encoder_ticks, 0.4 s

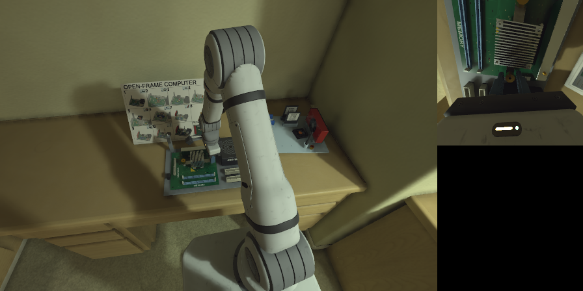R joints -9 40 116 1 24 -91, 522 71 55, -1 0 -100, 99 16 -1, 26. Torso joints 514. Camera -1 136 778, 63 -12 -77, -19 -98 0
1950,2505,3373,2055,2318,1008,26,514

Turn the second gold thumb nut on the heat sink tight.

1947,2506,3372,2042,2319,441,26,514
